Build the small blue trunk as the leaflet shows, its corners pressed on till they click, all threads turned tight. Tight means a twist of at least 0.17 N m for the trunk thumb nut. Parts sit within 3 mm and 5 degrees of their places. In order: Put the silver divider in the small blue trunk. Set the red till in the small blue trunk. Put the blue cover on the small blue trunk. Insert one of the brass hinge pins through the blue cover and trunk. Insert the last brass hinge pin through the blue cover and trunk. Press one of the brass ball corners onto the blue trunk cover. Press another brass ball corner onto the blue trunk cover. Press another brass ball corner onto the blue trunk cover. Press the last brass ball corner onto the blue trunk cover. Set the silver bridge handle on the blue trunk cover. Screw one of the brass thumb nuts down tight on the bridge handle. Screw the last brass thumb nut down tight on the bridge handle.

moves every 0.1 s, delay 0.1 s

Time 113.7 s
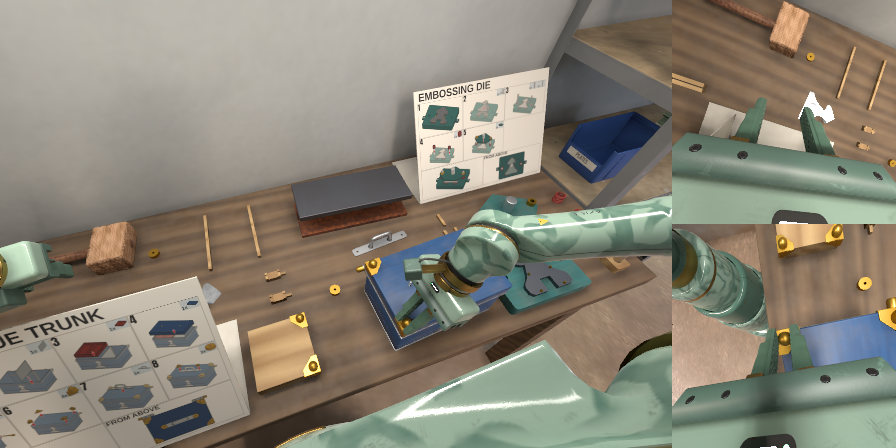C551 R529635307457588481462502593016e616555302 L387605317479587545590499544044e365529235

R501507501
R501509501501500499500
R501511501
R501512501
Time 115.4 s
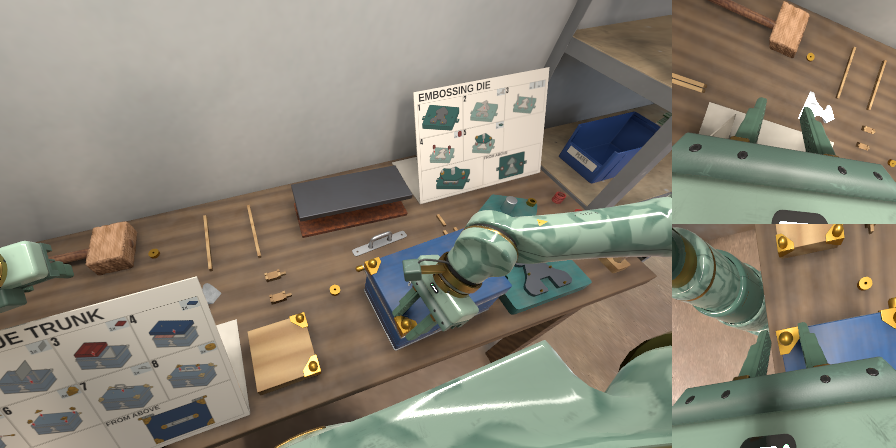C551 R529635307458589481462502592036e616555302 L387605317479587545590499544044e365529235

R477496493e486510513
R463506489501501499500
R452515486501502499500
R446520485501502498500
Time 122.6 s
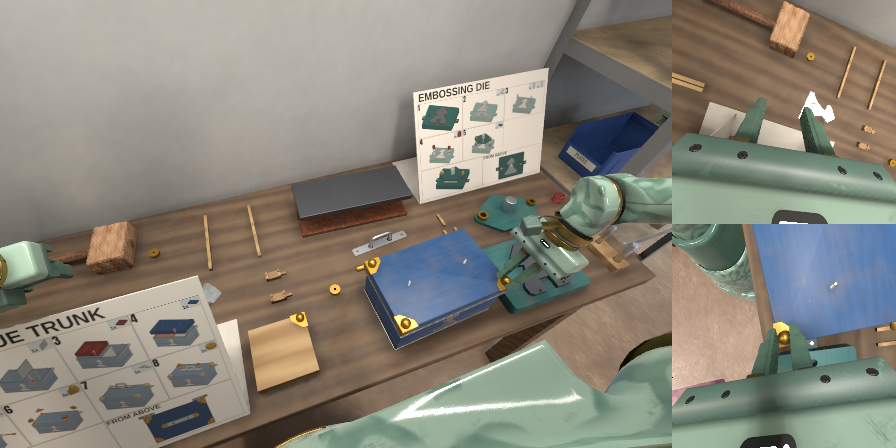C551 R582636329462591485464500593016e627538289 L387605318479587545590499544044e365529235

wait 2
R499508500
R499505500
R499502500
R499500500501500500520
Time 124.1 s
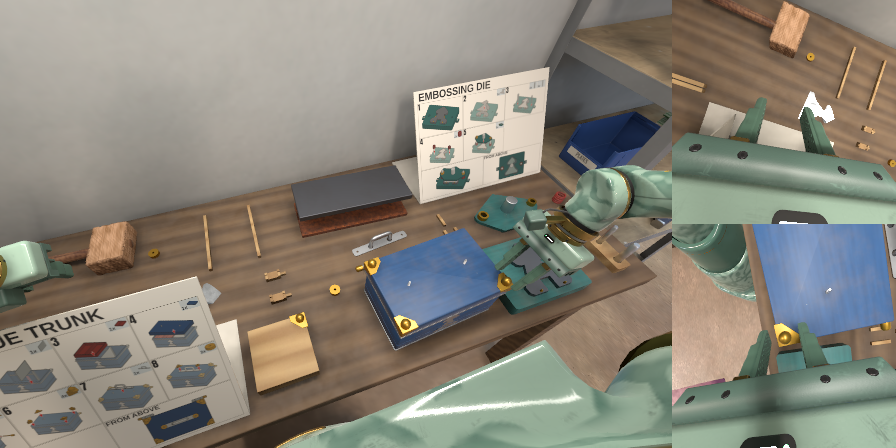C551 R580630328463592486465500594036e628534286 L387604317479587545590499544044e365529235

R453488496501511497500
R443495495501512497500
R438499494501513497500
R438500494500513497500e482525531
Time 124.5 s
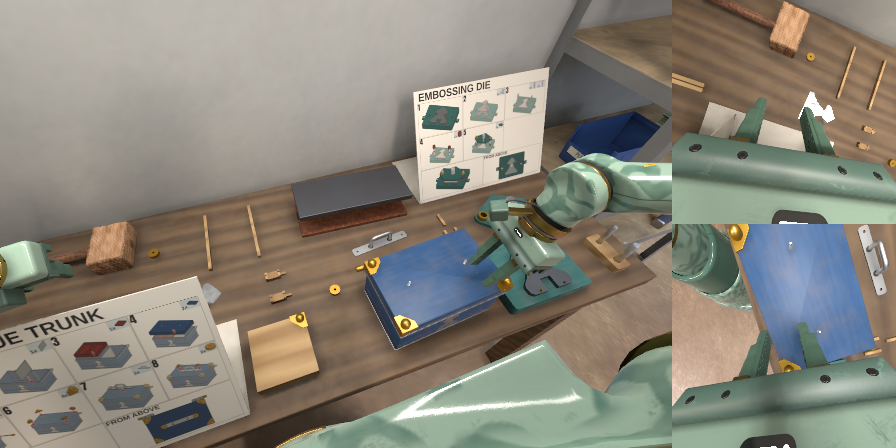C551 R562624327465593492479500598036e627536289 L387604317479587545590499544044e365529235

R439500495500513497500e476528535
R438500495500514496500e468531539
R437501493500514496500
R438499494500514496500
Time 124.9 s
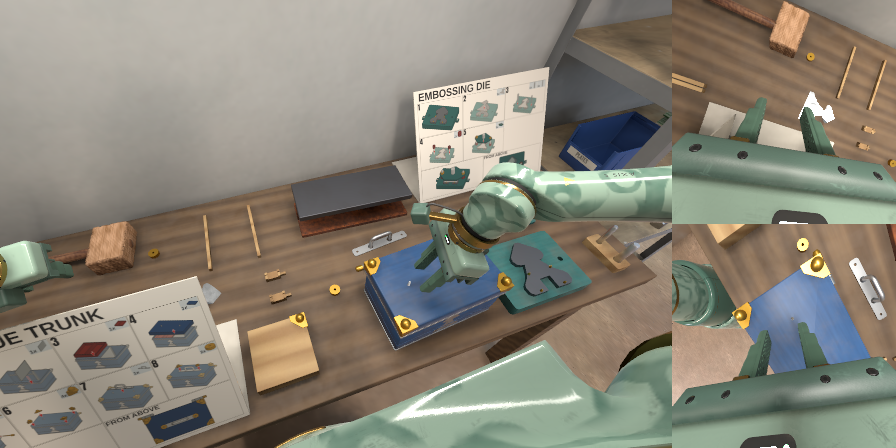C551 R535625324470595499498501600036e616549304 L387604317478587545590499544044e365529235

R439500494500514497500
R441505494500513497500
R444513494500513497500
R449525494499513497500
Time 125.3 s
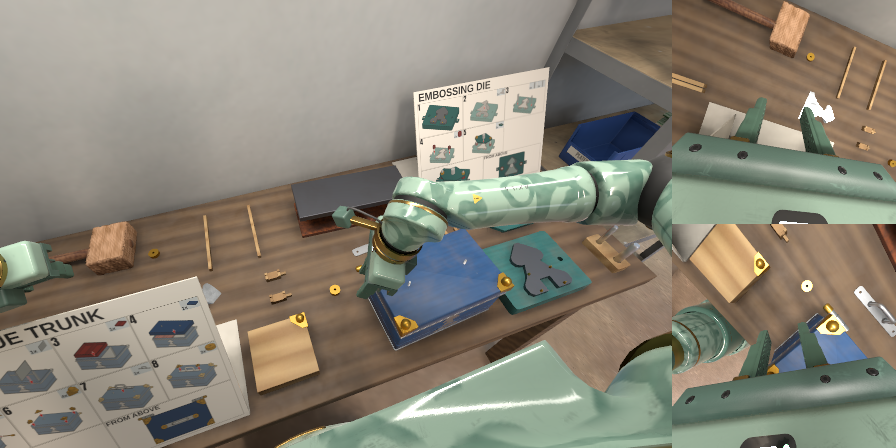C551 R508626322476597504518500598036e593563319 L387605317478587545590499544044e365529235

R454535494499513497500
R460537494499512497500e449523501
R466535495499510497500e454511503
R476526497499508498500e466503503
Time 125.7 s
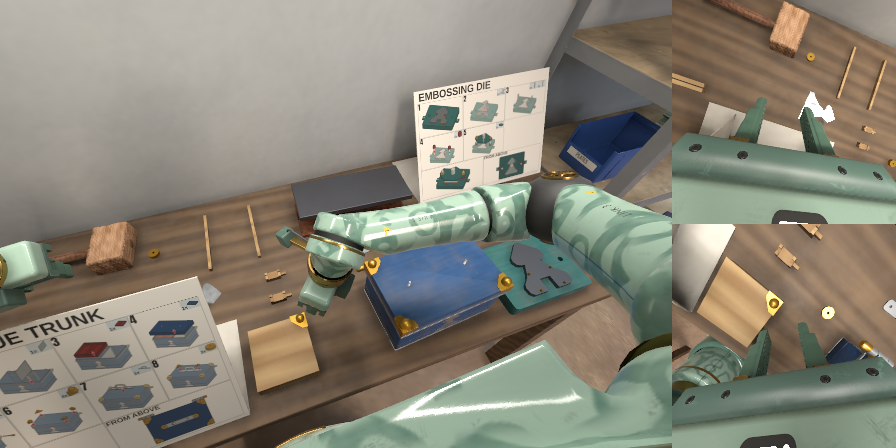C551 R488639320482598507537500593036e569574323 L387605317479587545590499544044e365529235

R486516498500505499500e479499503
R494507499e491498502
R499502500
hold
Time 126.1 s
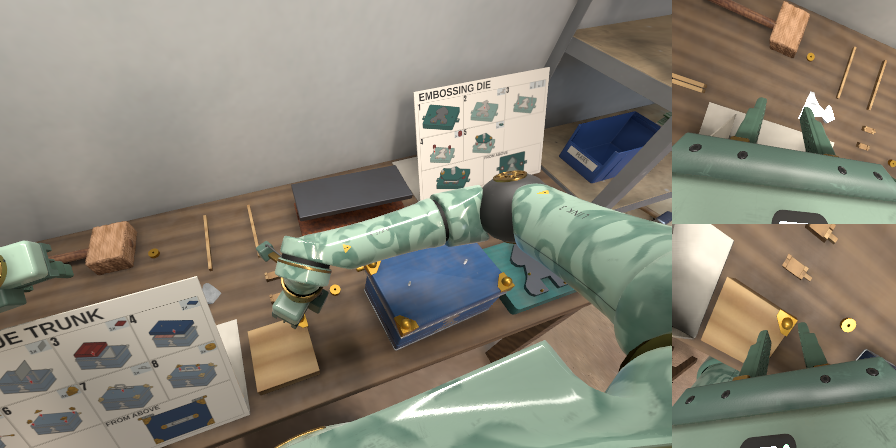C551 R480647319485599508544499590036e558575324 L387604317479587545590499544044e365529235

hold
hold
hold
R500505500
R500510501500501500500
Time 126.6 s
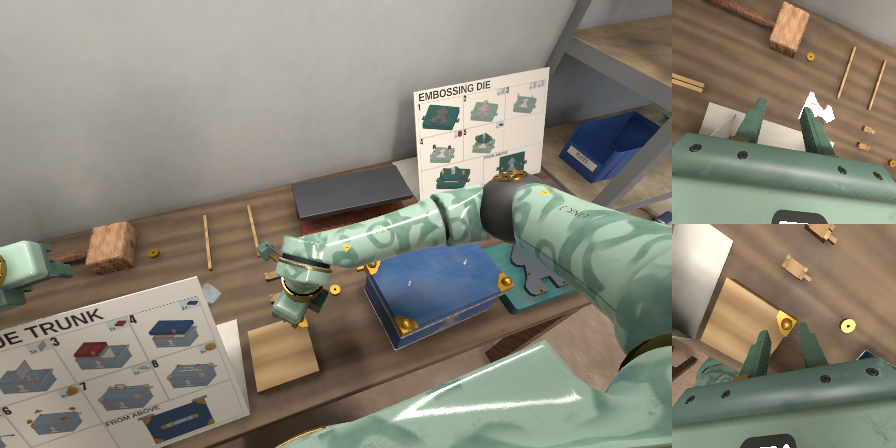C551 R480647320485599508544500590036e558575324 L387604317479587545590499544044e365529235

R500515502
R500519502500501501500
R501519500
R500514500
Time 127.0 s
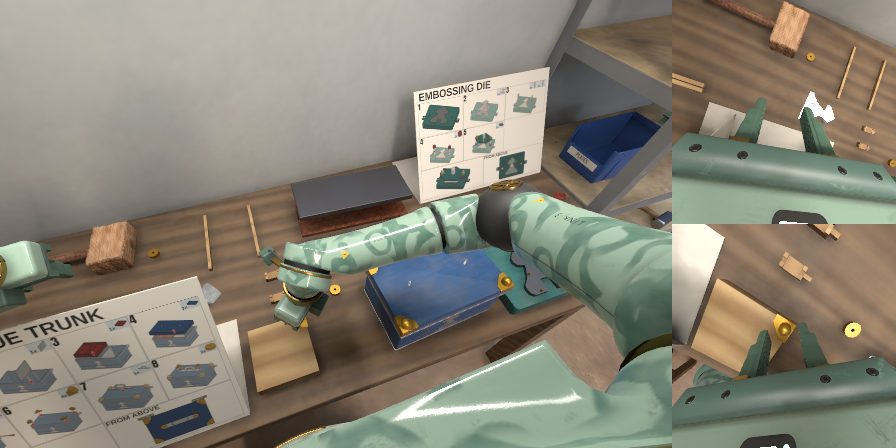C551 R480654320485598508545500589036e557578322 L387604317479587545590499544044e365529235

R500510500500500500500
R500506500
R501503500
hold
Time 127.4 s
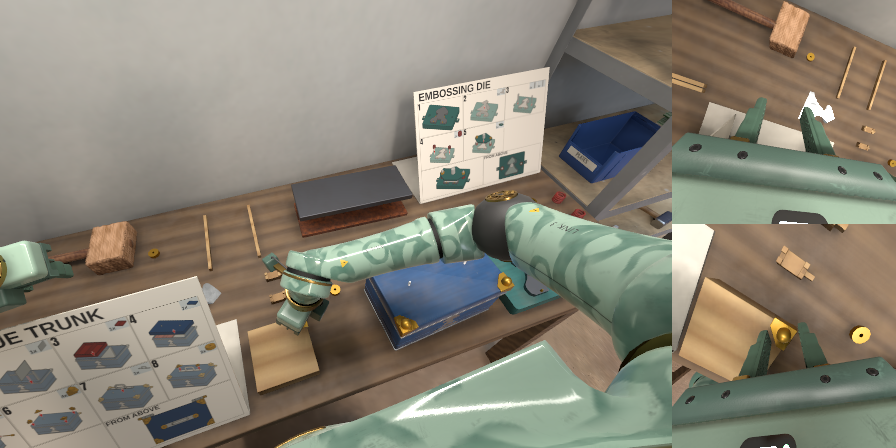C551 R480658320484598508545500589036e557580321 L387604317479587545590499544044e365529235

hold
R500500499500500500464
hold
hold
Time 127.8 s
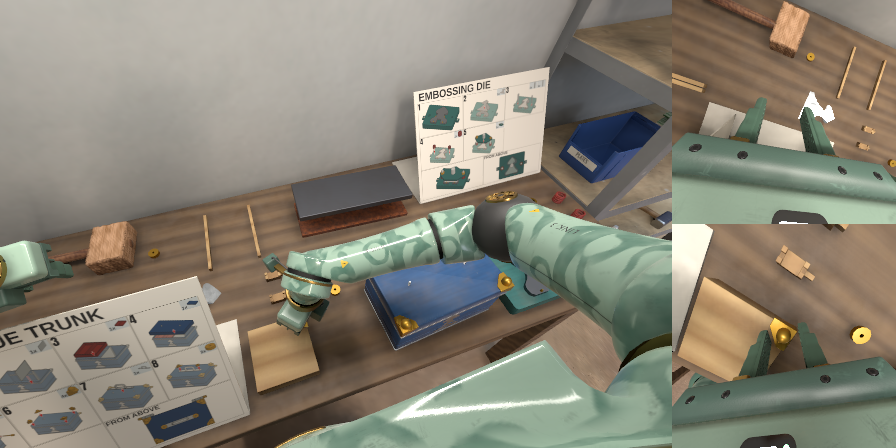C551 R480659320484598508545500589030e557580320 L387604317479587545590499544044e365529235

hold
hold
hold
R501496500
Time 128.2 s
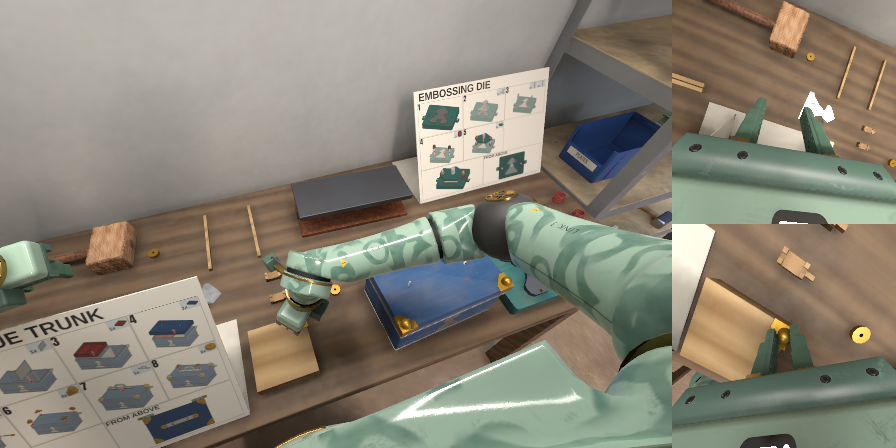C551 R480658320484598508545500589016e557580321 L387604317479587545590499544044e365529235

R501490500
R502482500
R505476502
R513470506
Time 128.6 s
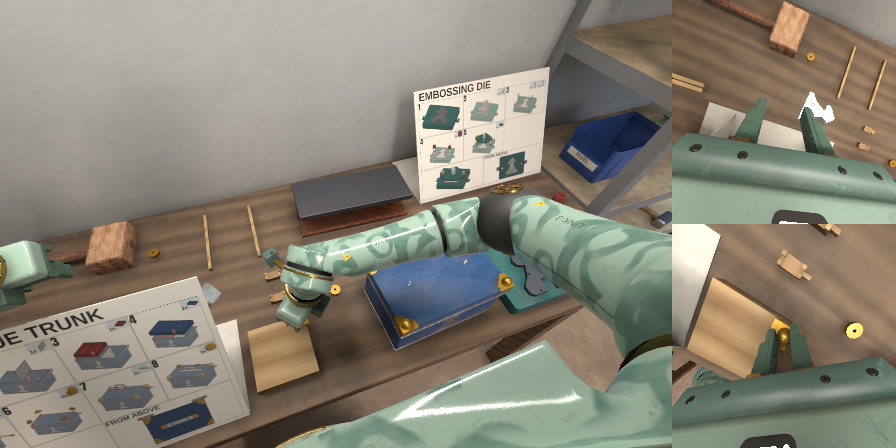C551 R481653320484598508545500589016e558578322 L387604317479587545590499544044e365529235

R523465510
R532461514500499500500
R538458516
R541457517499499499500
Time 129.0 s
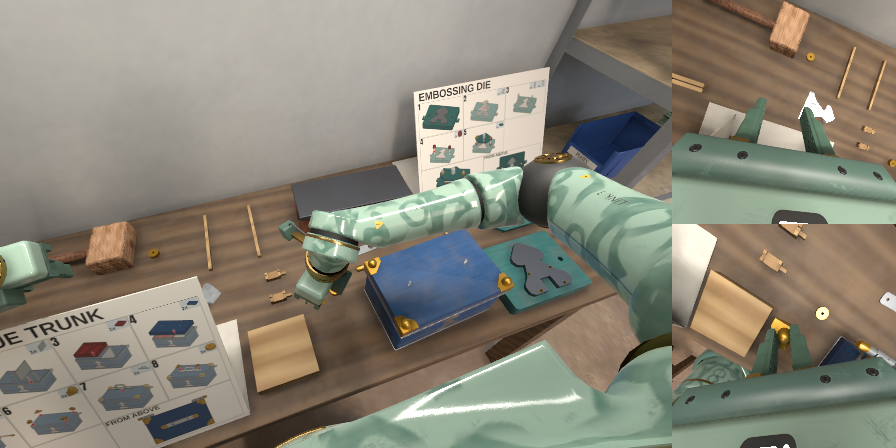C551 R492637325484598508545500589016e569569326 L387604317479587545590499544044e365529235

R542459517499499499500
R544467519
R548476520500499500500
R552487523
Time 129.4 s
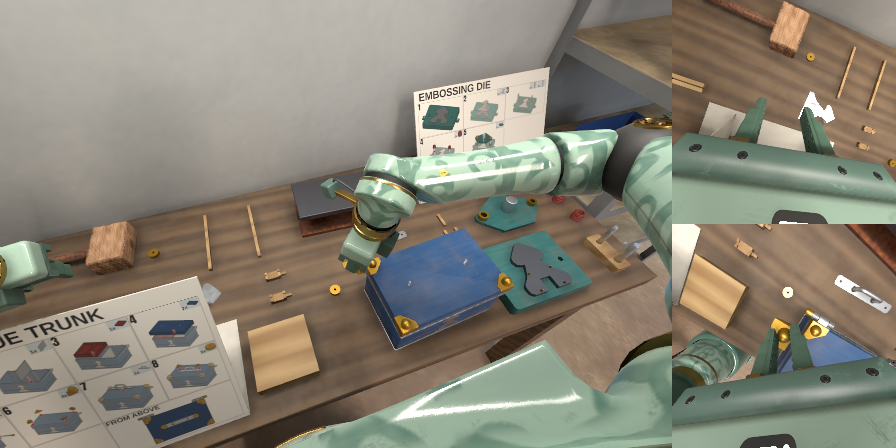C551 R510621333484598507544500590016e588556325 L387604317479587545590499544044e365529235

R555496524500499499500
R557499524500499499500
R556500524
R556500524500499500500
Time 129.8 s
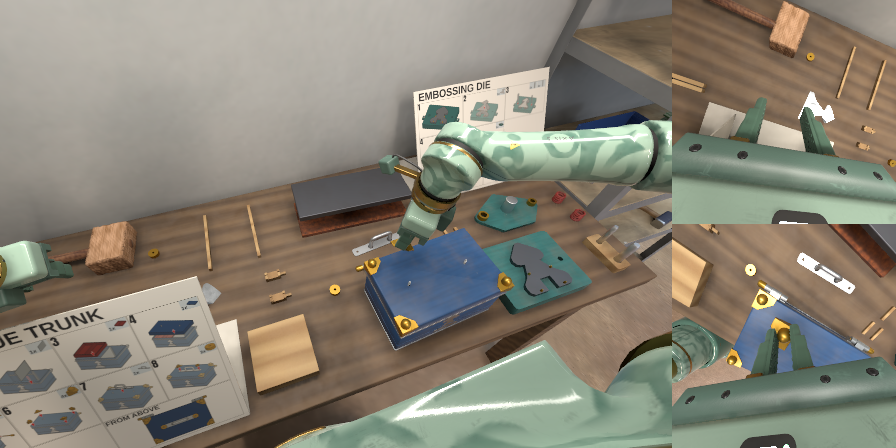C551 R534619343484598507542500591016e606548315 L387604317479587545590499544044e365529235

R556500524
R555501523501499500500
R554505522
R548514520500499499500
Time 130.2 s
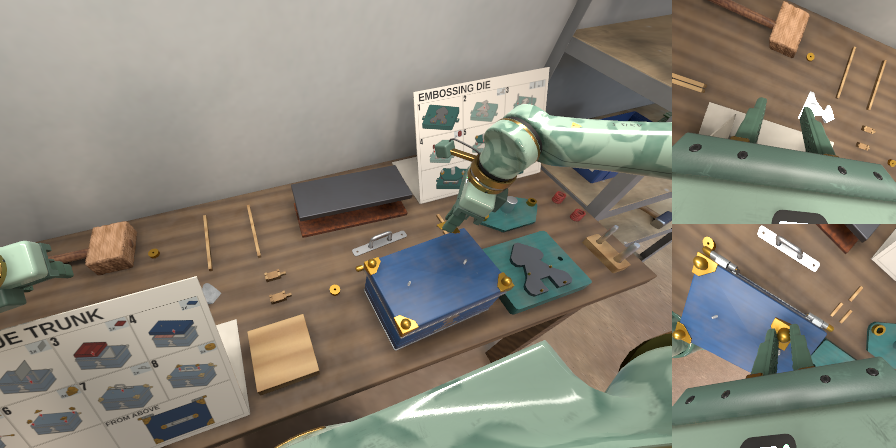C551 R558620353483598507541500591016e617543304 L387604317479587545590499544044e365529235

R540522517
R528521512
R516515507
R507507503
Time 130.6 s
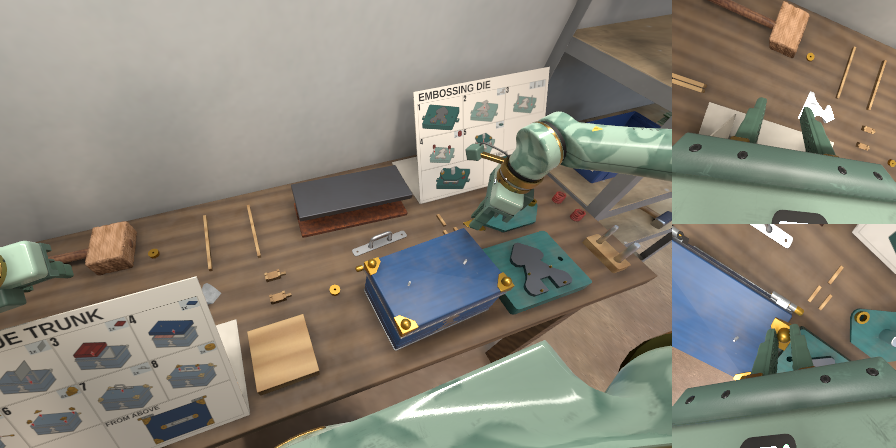C551 R574628359484599506540501591016e619543301 L387604317479587545590499544044e365529234

hold
R500500499
hold
R499500500
R495501502501500500500
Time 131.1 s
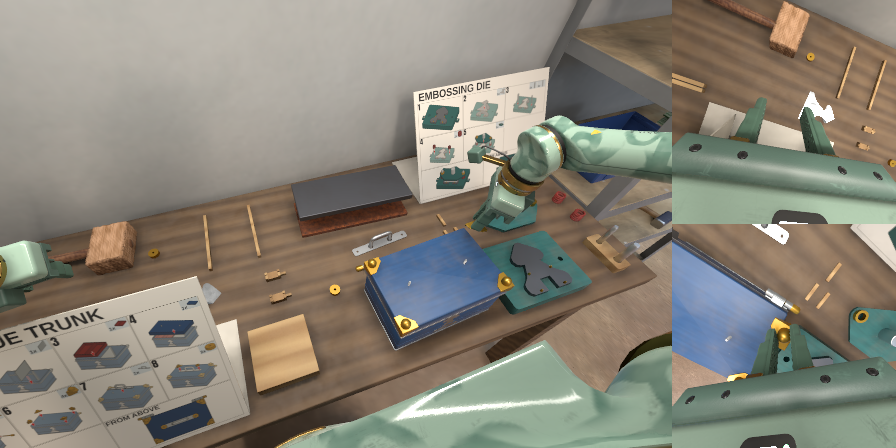C551 R575629360484599507540500591016e619544301 L387604317479587545590499544044e365529235

R490502503
R489506503501500500500
R491509503501500500500
R495509500501500500500
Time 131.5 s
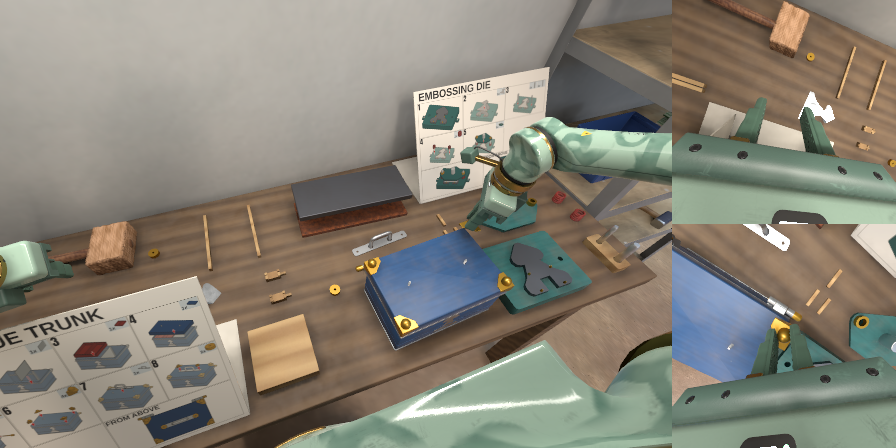C551 R572631361484598508540499592016e617545303 L387604317479587545590499544044e365529235

R498507498e498499503
R498505497
R498503497
R499504497
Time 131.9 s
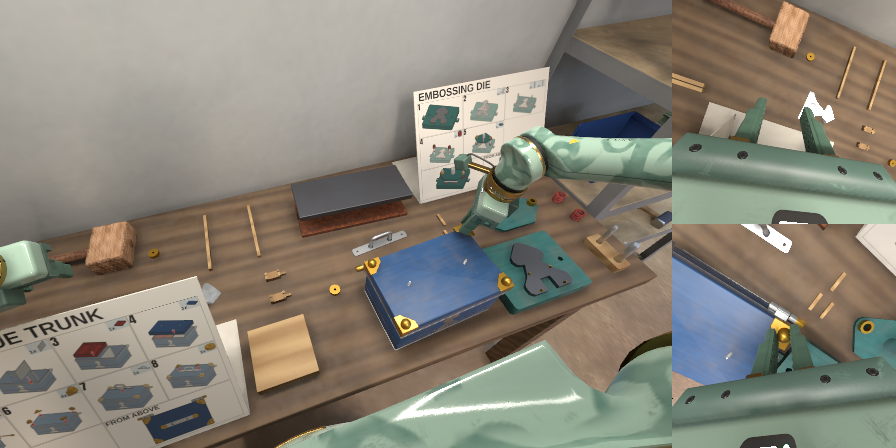C551 R570634361484598509540498591016e616546305 L387604317479587545590499544044e365529235

R500506498
R500507498
R500507498
R500510498
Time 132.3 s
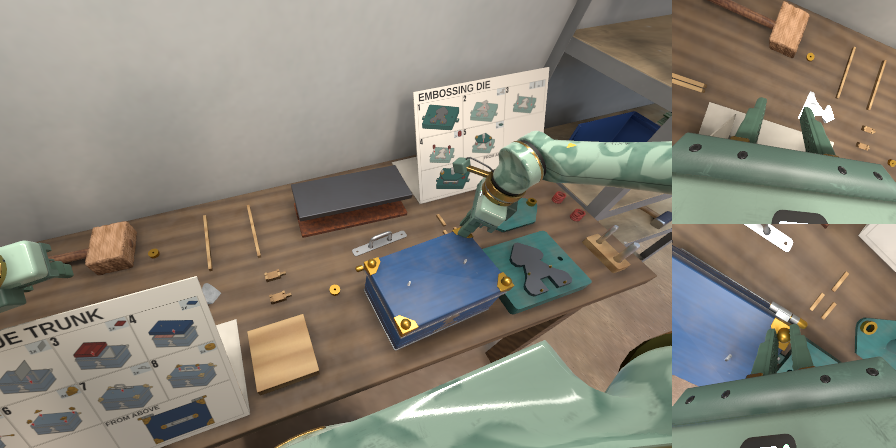C551 R570636361484598509540498591016e616546305 L387604317479587545590499544044e365529235

R500511498
R500512498
hold
hold
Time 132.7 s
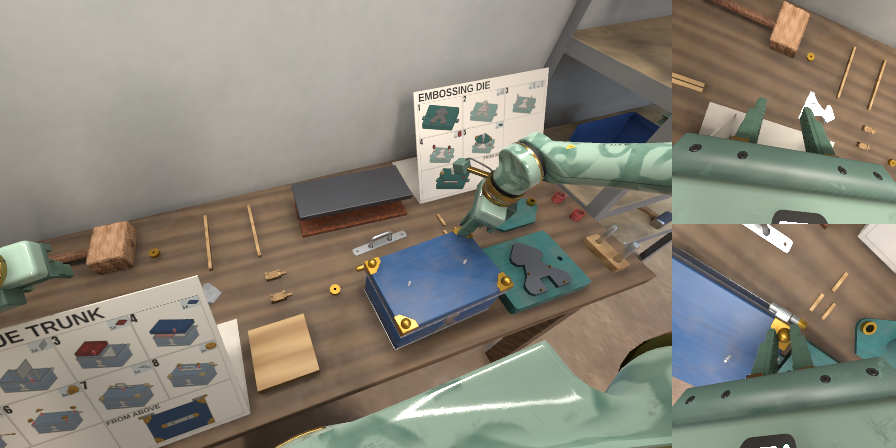C551 R570636361484598510541497591017e616547305 L387604318479587545590499544044e365529235

hold
R500508498
R500505498
R500503499
R500501499499500500519
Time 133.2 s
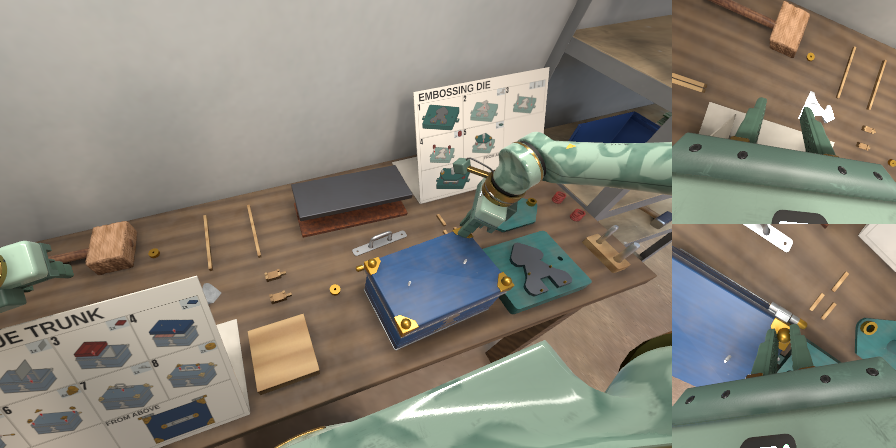C551 R570636361484598509541498591016e616547305 L387604317479587545590499544044e365529235

R500500499
hold
hold
R500498500
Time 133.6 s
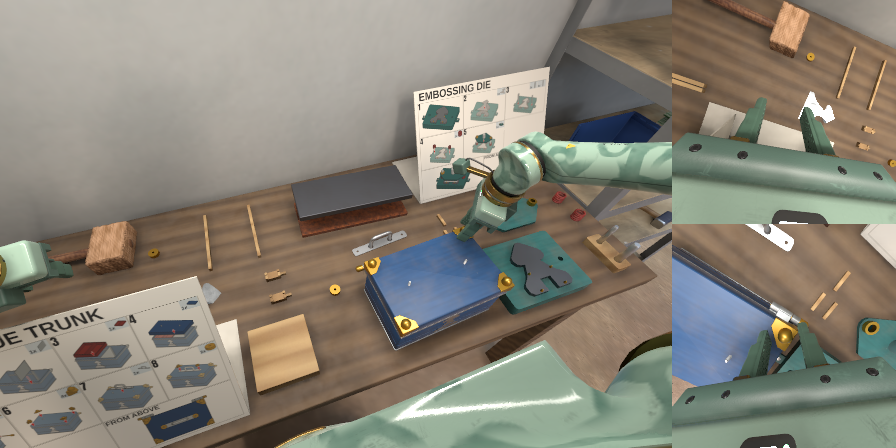C551 R570636360484598508540499591035e616547305 L387604317479587545590499544044e365529235

R500494500
R498489501501501500508
R490487503500504500500
R480487506500508500516
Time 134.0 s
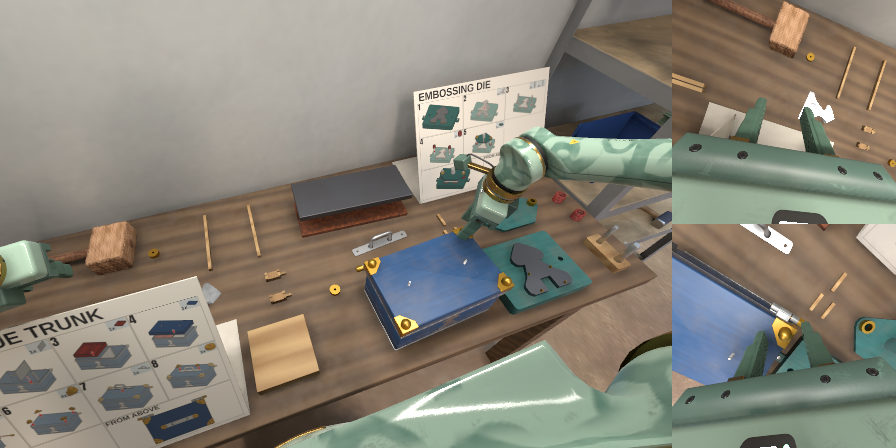C551 R569633361484598509542498591043e616546305 L387604317479587545590499544044e365529235

R466491511500513501500
R456496515500518501515
R452503516500520501500
R450510517500521501508
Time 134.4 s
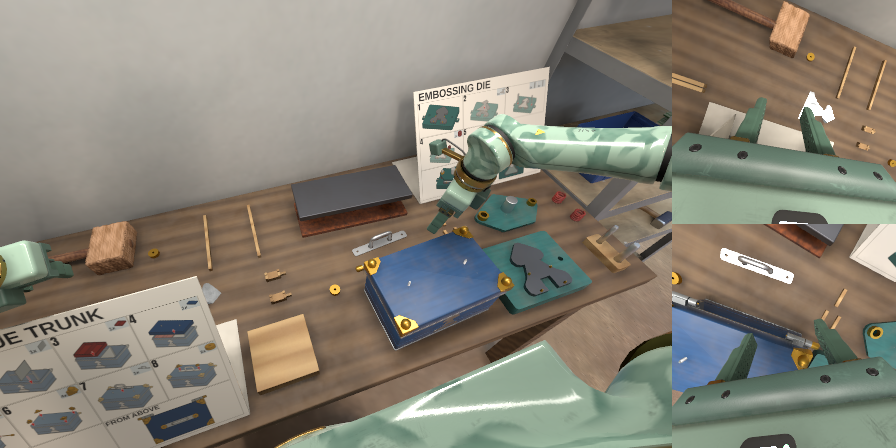C551 R553630366486598512561499580075e610548311 L387604317479587545590499544044e365529235

R454521515500522501500
R458530513501522501504
R466532511501520501500
R472530509501517501500
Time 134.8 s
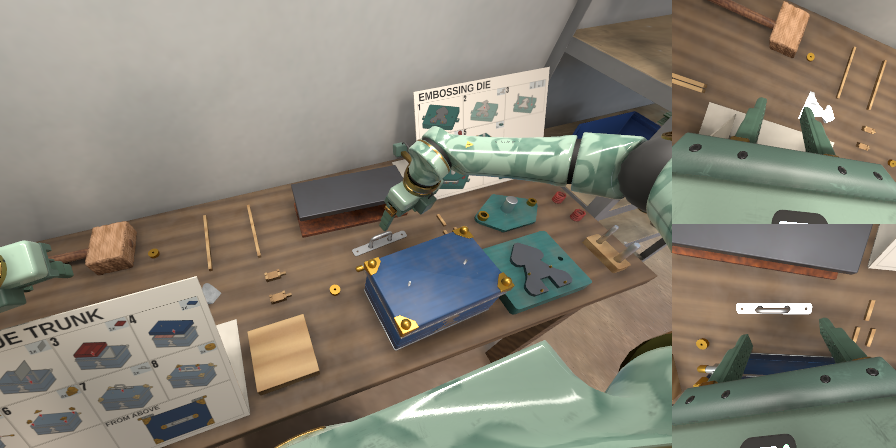C551 R534640373489598516583500556087e594557321 L387604317479587545590499544044e365529235

R480522507501512501500
R489513504501507500500
R496506501
R500502500500501500500
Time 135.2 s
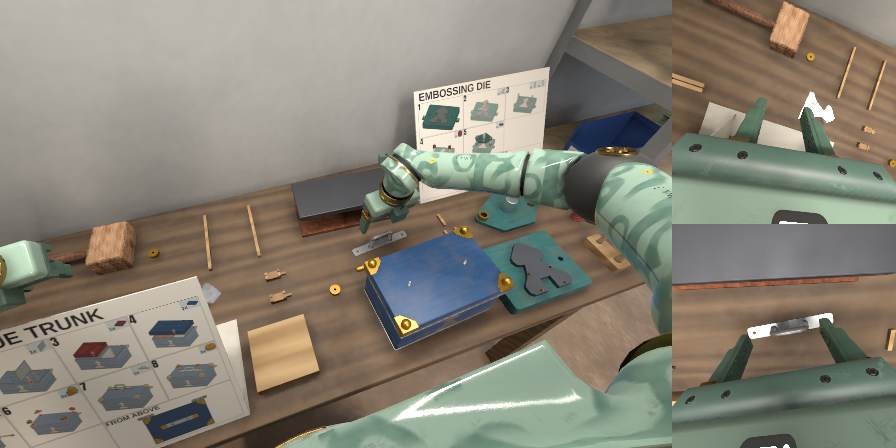C551 R527648376492598519591500542087e583565324 L387604317479587545590499544044e365529235

hold
hold
R502505498
R504510497500501500500
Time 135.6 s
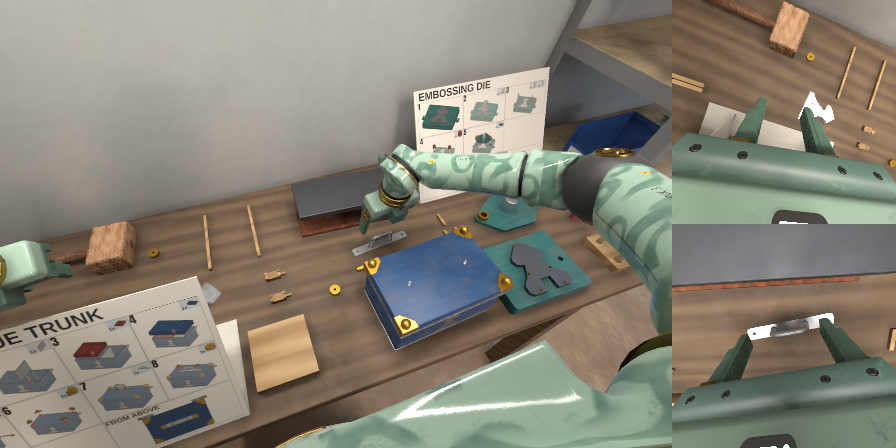C551 R527649376491598519591500542087e582565324 L387604317479587545590499544044e365529235

R504515497500502500500
R504518497
R503518498500501500500
R502516499
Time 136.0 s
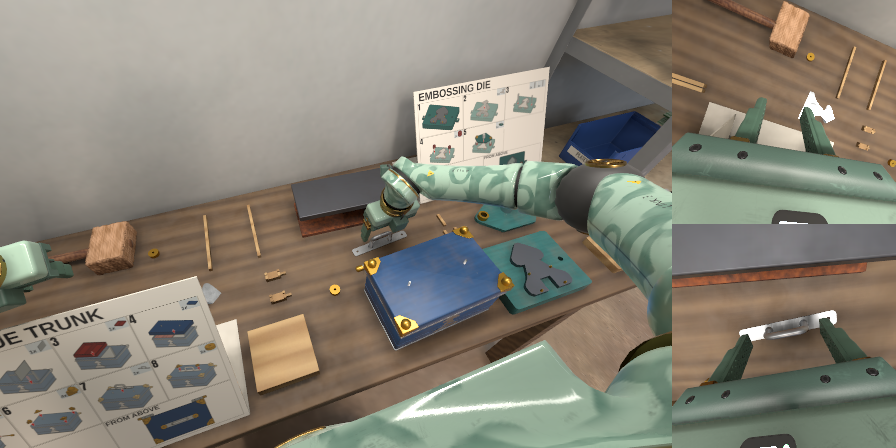C551 R528656375492598519592500540087e581568323 L387604317479587545590499544044e365529235

R500515499
R500513499
R500510500
R500507500
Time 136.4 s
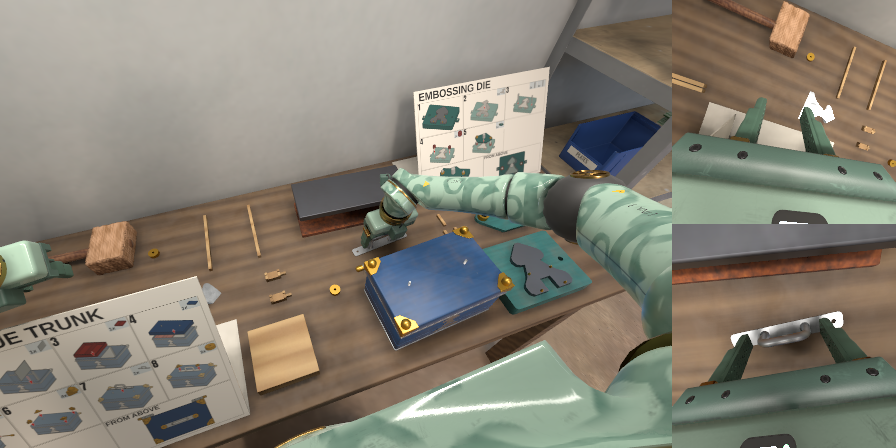C551 R529662374492598519592500540087e579572322 L387604317479587545590499544044e365529235

hold
hold
R500500500500500500460
R500500500500500500460
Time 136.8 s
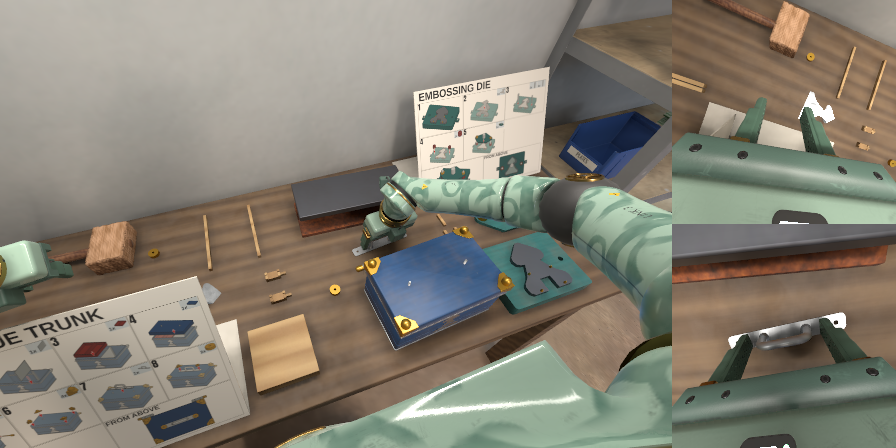C551 R528664374492598519592500540087e578573321 L387604317479587545590499544044e365529235

R500499500500500500460
R501499500500500500490
R501499500500500500490
R500499499500500500490
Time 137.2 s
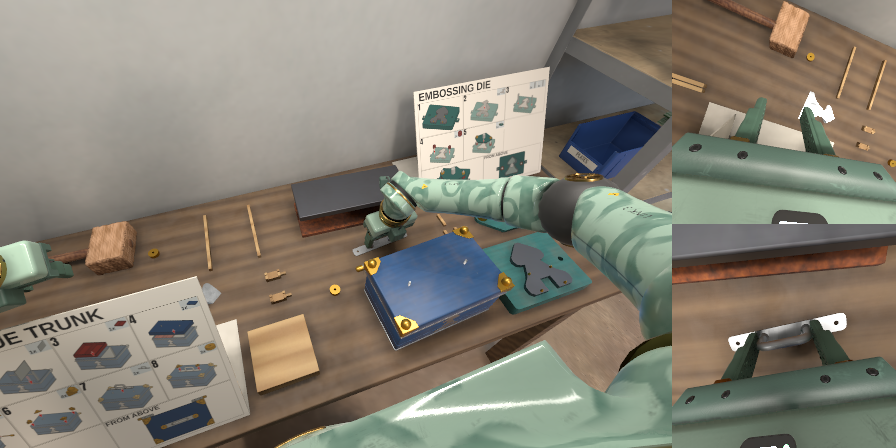C551 R528664375492598519592500540064e578573321 L387604317479587545590499544044e365529235

hold
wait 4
R500493500
R501484499
R503471495
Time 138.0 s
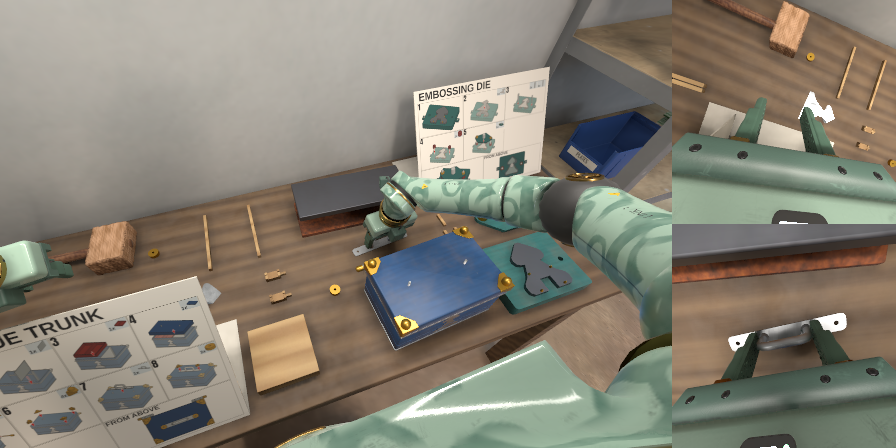C551 R528663374492598518592500540064e578573321 L387604317479587545590499544044e365529235

R505460491
R507450486
R509445482500501500500
R511445479
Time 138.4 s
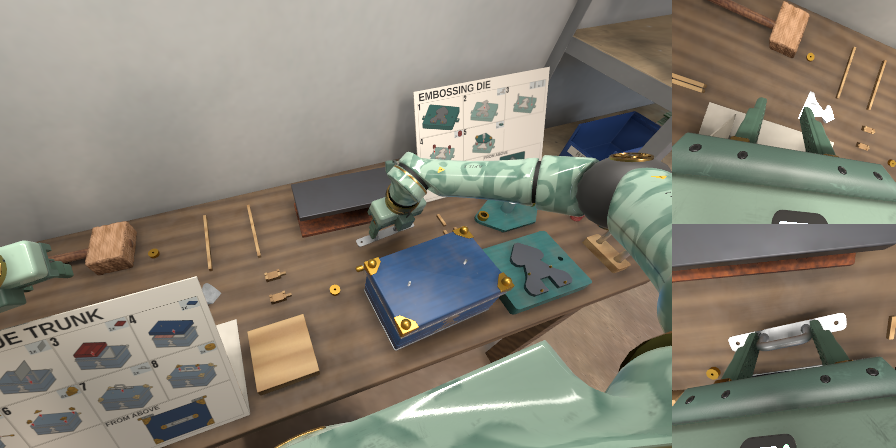C551 R530647371492598519592500540064e588564322 L387604317479587545590499544044e365529235

R513451475
R517462469
R521474461499501500500
R525486454
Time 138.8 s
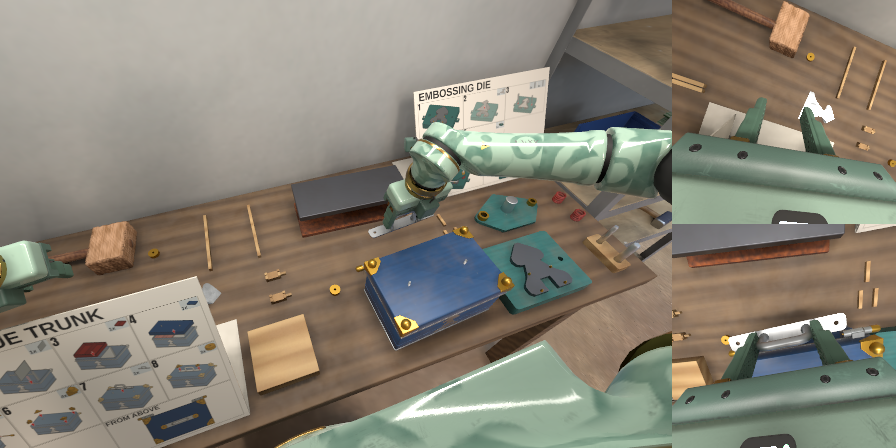C551 R536626360492598520592500539064e602553317 L387604317479587545590499544044e365529235

R528494448499501499500
R527501448
R525506452
R517511467
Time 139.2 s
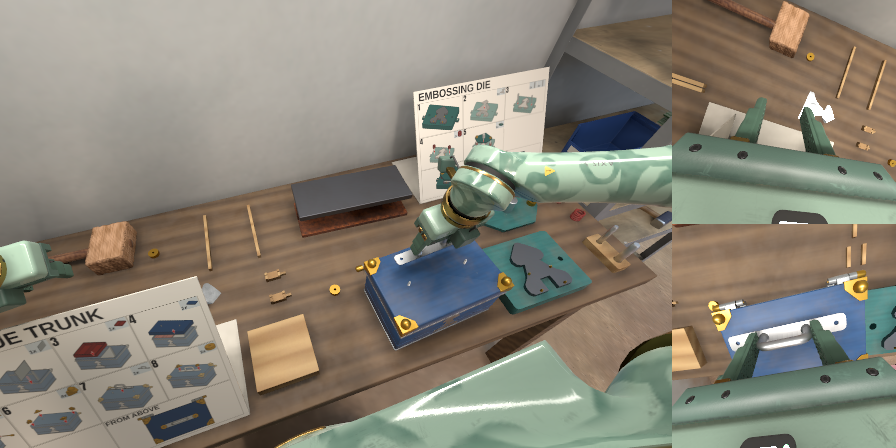C551 R547623339493598519593499537064e615547305 L387604317479587545590499544044e365529235

R509514483
R503509494500501500500
R501503498
R500500499500500500500
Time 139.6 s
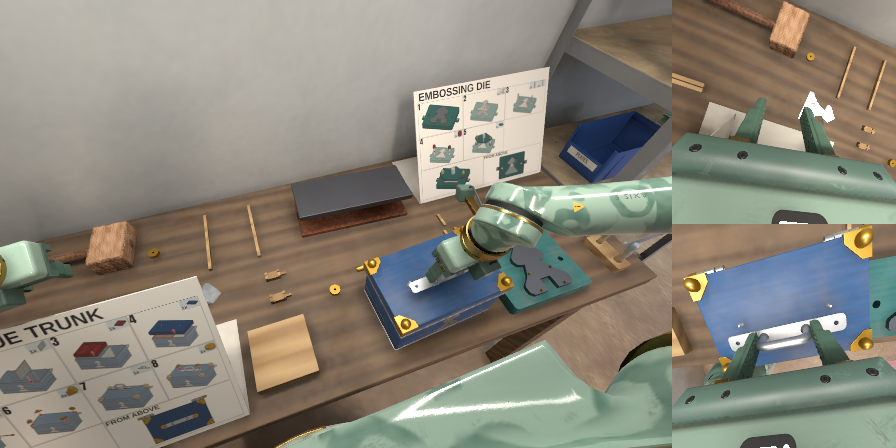C551 R552628330493598519593500537064e619546300 L387604317479587545590499544044e365529235

hold
hold
R499501504
R497503508e495500507
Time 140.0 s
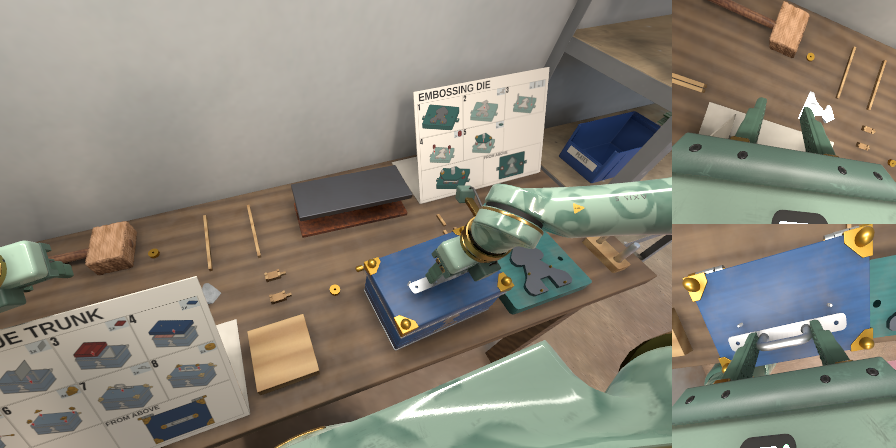C551 R552628330493598519593500537064e619546300 L387604317479587545590499544044e365529235

R496505510499500500500
R497505510
R498506506
R500506501
